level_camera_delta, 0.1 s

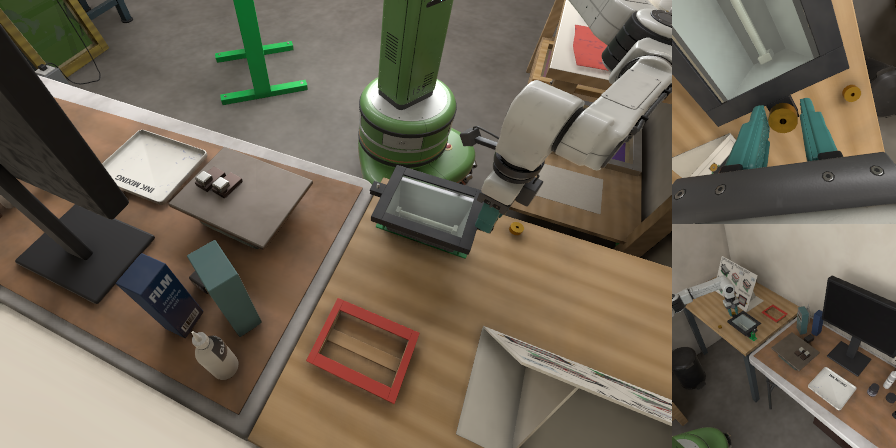R 264 562 410, 1 100 -1, 65 0 76, 34. Base. Camera 692, -2 81 58, 100 3 0

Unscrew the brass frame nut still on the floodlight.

R500499500501557500500 B500500500
